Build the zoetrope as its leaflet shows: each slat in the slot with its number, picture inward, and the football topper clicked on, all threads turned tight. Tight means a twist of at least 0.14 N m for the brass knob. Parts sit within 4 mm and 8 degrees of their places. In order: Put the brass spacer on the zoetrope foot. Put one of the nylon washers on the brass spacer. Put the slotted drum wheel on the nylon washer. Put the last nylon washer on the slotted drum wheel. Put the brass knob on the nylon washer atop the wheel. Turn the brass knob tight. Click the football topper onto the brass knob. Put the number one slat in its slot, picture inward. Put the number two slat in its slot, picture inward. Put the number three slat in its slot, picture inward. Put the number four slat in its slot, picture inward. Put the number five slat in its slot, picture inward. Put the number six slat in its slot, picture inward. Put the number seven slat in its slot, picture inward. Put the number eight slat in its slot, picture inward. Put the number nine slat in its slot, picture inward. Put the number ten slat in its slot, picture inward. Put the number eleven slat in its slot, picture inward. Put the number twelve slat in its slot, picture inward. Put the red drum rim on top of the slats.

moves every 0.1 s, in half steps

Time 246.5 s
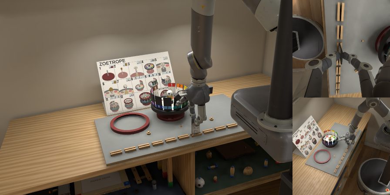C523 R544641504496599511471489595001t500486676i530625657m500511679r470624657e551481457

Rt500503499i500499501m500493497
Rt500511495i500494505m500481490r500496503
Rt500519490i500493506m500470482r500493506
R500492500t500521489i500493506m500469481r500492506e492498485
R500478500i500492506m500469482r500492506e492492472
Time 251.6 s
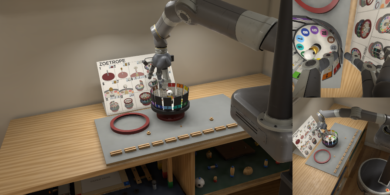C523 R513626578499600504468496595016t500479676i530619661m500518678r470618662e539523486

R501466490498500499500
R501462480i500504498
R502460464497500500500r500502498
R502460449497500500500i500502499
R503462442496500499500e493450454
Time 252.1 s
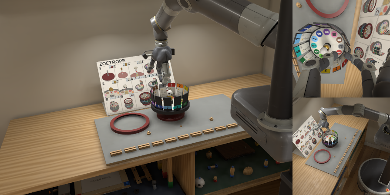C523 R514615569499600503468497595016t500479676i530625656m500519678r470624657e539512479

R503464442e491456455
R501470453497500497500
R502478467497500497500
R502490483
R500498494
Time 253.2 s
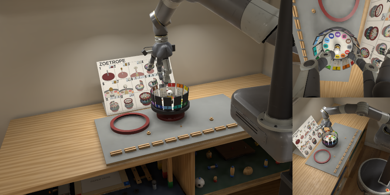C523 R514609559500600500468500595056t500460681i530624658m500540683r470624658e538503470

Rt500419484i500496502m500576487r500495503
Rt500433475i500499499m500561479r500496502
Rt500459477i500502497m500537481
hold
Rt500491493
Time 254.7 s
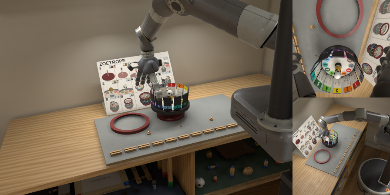C523 R495626550500600501468500595152t500382657i530617661m500617661r470617661e530512468

R422564464502500501500
R424564463
R427564465502500501500
R433558468
R441550473503500503500
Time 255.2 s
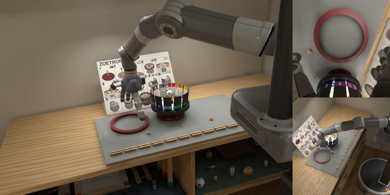C523 R475643541500600501468499595152t500382657i530617661m500617661r470617661e521529465

R459536480
R472522486
R487510494
hold
hold
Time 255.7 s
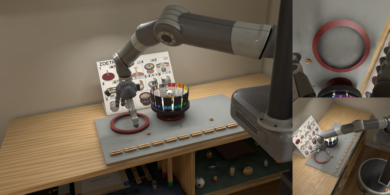C523 R469648538499600502468498595152t500382657i530617661m500617661r470617661e519534463

hold
hold
R502512501
R500526503
R499532502
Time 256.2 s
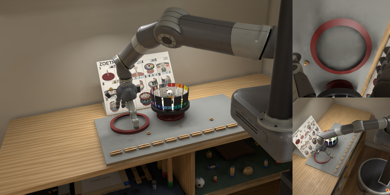C523 R470651539499600502468498595152t500382657i530617661m500617661r470617661e519536464

R500532500
R500528500
R500522500t500504504i500496502m500495503r500495503
R500514500t500512510i500488508m500487509r500487509
R500506500t500513510i500488508
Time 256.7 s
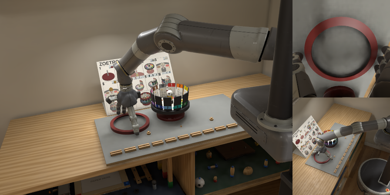C523 R469657539499600502468498595152t500387662i530610665m500610666r470610666e519541466

Rt500512509i500490507m500490507r500490507
Rt500505504i500493505m500498501r500493505
Rt500501500i500499501m500496502r500499501
Rt500503501i500499500m500494503r500498500
Rt500506503i500498500m500493504r500497501
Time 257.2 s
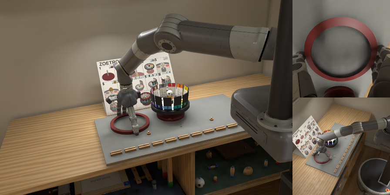C523 R469657539499600502468498595152t500391665i530603670m500606668r470603670e519541466

Rt500507504i500497501
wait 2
R500486500e497496495
R500468500t500507504e498482490
R500442500e501464490
R500420500e505450488
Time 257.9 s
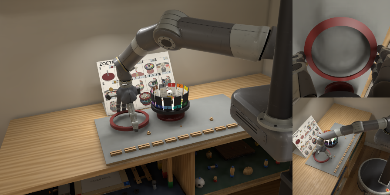C523 R469650539499600502468497595152t500392666i530602670m500606669r470603670e519536464

R502400501e509440484
R506388500
R522388506497500500500
R544400517496500502500
R573430529496500505500
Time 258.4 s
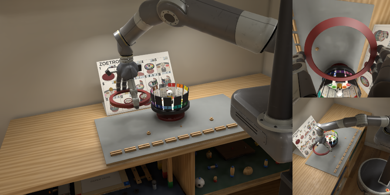C523 R474622540498600502468498595152t500392666i530602670m500606669r470603670e524517461

R596460536495500506500e538444517
R609482539493500505500
R609496542495500506500
R609500542493500508500
R611498541495500506500
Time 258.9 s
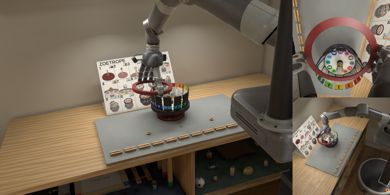C523 R503617551491600497468500595152t500392666i530602670m500606669r470603670e536504469

R603500537495502506500
R589500532495502506500e537490537
R564502524
R539504513499500502500
R516504506i500497502m500494503
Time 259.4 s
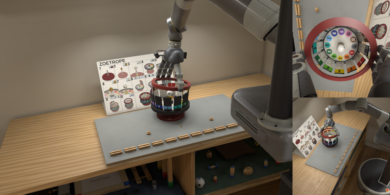C523 R524617559486599493468502595152t500392666i530602670m500606669r470603670e546501478

hold
R500500500
hold
R500500500
R500508500
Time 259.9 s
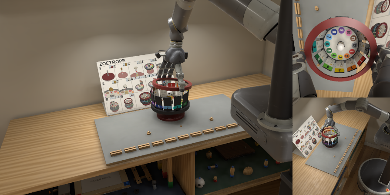C523 R525617559486599493468502595152t500392666i530602671m500606669r470603670e546501478

R498514499500500503500
R498512496
R500506494
R498502490
R496500489
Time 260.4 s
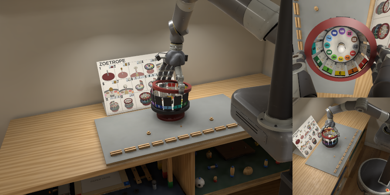C523 R524620558485599494468501595152t500392666i530602671m500606669r470603670e546501478

R496498489
R498498490
R497500492506500502500
R497500492510500504500
R497498492510500504500
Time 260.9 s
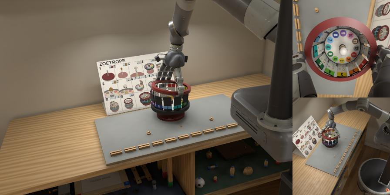C523 R523620555483599497468497595152t500392666i530602671m500606669r470603670e546498475

R497498495511502502500
R495500496513502501500
R494498495513502498500
R494498495512500495500
R494500498511500494500
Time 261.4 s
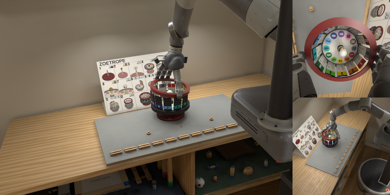C523 R521620554484598509469486594152t500392666i530602671m500606669r470603670e544494469

R493500499509502492500
R492500501509500492500
R492500501508500491500
R493500502506502490500
R495500503505502488500
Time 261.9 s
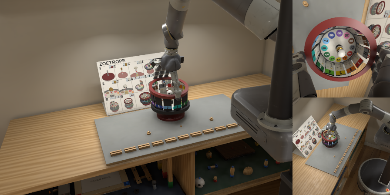C523 R520620554492598517469481593152t500392666i530602671m500606669r470603670e539496463

R495500503503500487500
R495500506501500487500
R495498506498500487500
R496500507498500487500
R498500506496502489500
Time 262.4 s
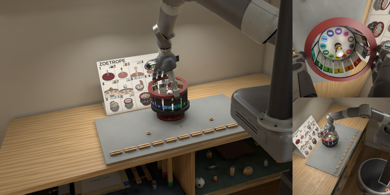C523 R518620556504598517467485593152t500392666i530602671m500606669r470603670e532502461

R499500507494502489500
R501498508492500491500
R502500507491500492500
R502498507490502494500
R505500507488502495500
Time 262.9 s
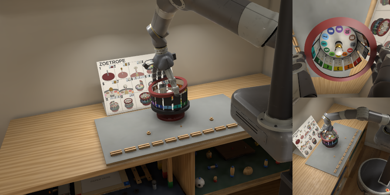C523 R519620558513599509468496595152t500392666i530602671m500606669r470603670e530509465

R505500507489500498500
R506500505487500499500
R506498505489502501500
R506498505489502504500e510512525
R506500502488500505500
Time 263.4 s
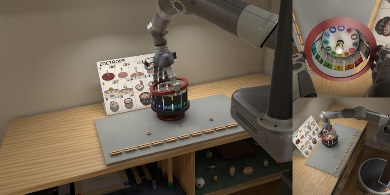C523 R520620559513599498469506595152t500392666i530602671m500606669r470603670e533512472

R504500495
R501500493
R499498489
R501500490502500501500
R502504494503500505500
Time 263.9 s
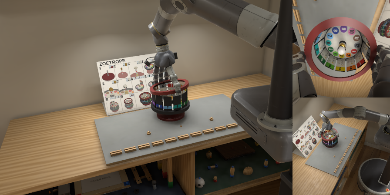C523 R520620557511599495468509594152t500392666i530602671m500606669r470603670e534511473

R503508497505502510500
R503508497506502511500
R503508500508500512500
R503508500508500512500
R504508498506500511500
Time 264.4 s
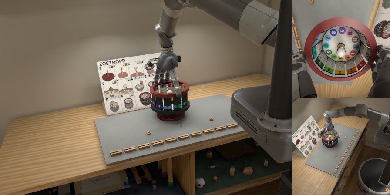C523 R521623557501600501468499595152t500392666i530602671m500606669r470603670e536506471

hold
hold
hold
R500502500
R500504500
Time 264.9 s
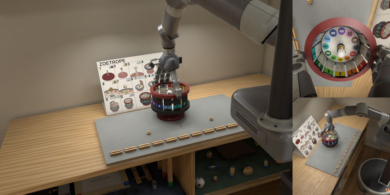C523 R521624556498600502468497595152t500392666i530602671m500606669r470603670e537505471

R500506500
R500506500t500505503i500498501m500496502r500499501
R500506500t500502501i500499500m500499501r500499500
R500504500500500503500t500499499i500501499m500501499r500501499
Rt500498498i500502498m500502498r500502498
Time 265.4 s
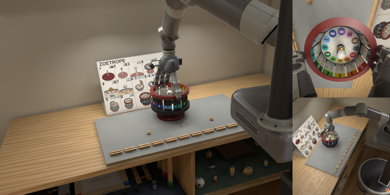C523 R521625557497600502468497595152t500391665i530603670m500607668r470604669e537505471

R500498500500500500500t500496497i500504497m500503497r500504497
Rt500495496i500505496m500504496r500505496
Rt500491493i500513492m500510493r500512492
Rt500493494
Rm500506497
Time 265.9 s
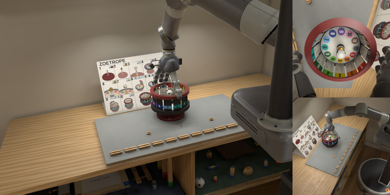C523 R521625557498600502468497595152t500383658i530616662m500616662r470616662e537505471

R501492498
R501480498
R500466500
R500456500
R502444501
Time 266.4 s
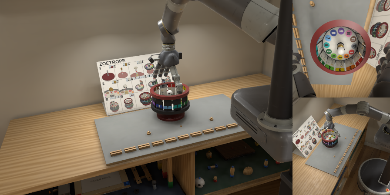C523 R521617556498600503468497595152t500382657i530617661m500618661r470616661e538502469

R502436501e509476484
R500432500e507476482
R498432499
R500442500
R503460500
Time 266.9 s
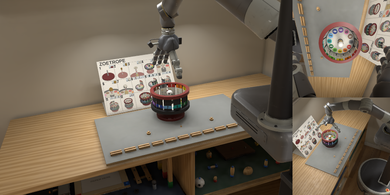C523 R521599556497600503468497595152t500382657i530617661m500618661r470616661e541494465

R500480500
R500494500
hold
hold
R500500500
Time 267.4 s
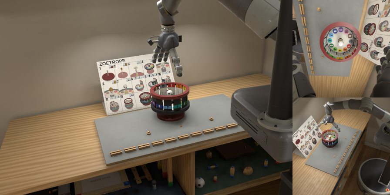C523 R521598556498600502468497595152t500382657i530617661m500618661r470616661e542493465

hold
hold
hold
hold
hold
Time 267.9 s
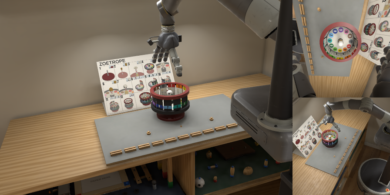C523 R521598556498600502468497595152t500382657i530617661m500618661r470616661e542493465

done
